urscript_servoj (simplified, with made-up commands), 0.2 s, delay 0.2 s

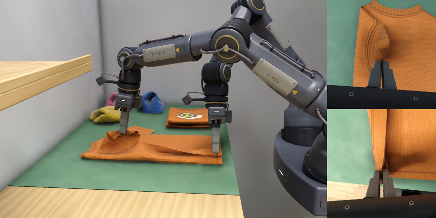R joints -22 40 19 107 -24 39 56, 374 75 823, 0 29 -96, 0 -96 -29, 5. L joints -22 62 -6 45 -18 71 24, 661 29 864, 17 0 -99, 0 -100 0, 3. Torso joints 402. Base. Camera 404 1041 1192, 12 -96 -25, -99 -12 -2
right: servoj([-0.3836, 0.6986, 0.3245, 1.8686, -0.4139, 0.6794, 0.9771])
right: rq_move(244)
left: servoj([-0.3881, 1.0899, -0.0978, 0.7796, -0.3127, 1.2400, 0.4108])
left: rq_move(248)
set_torso([0.402])
set_base([0.000, 0.000, 0.0000])

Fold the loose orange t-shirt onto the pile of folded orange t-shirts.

right: servoj([-0.2698, 0.6892, 0.3707, 1.9387, -0.3834, 0.5603, 0.8894])
right: rq_move(240)
left: servoj([-0.4104, 1.1662, -0.1004, 0.7575, -0.3126, 1.1973, 0.4523])
left: rq_move(253)
set_base([0.000, 0.000, -0.0002])
